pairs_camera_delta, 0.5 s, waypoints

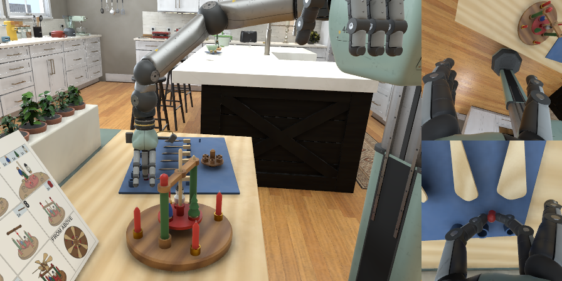R -203 102 1062, -3 96 28, 12 28 -95, 11, tips 0 -16 144, 23 93 137, 0 13 145, -23 96 134. L 153 -129 418, -3 94 34, -27 -33 90, 126, tips 0 76 145, 23 -74 147, 0 -74 147, -23 -74 147. Base. Camera 493, 3 -94 -34

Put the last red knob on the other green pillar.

R: position x=+1 y=-13 z=-5 grip=-11 thumb thumb_x=+0 thumb_y=+24 thumb_z=-12 index index_x=+0 index_y=-10 index_z=+6 middle middle_x=+0 middle_y=-34 middle_z=-20 ring ring_x=+0 ring_y=-14 ring_z=+8 | L: position x=+0 y=+0 z=+0 rotation rx=+0.0 ry=+0.0 rz=+0.1 | base forward=+0 left=+0 turn_left=+0.0
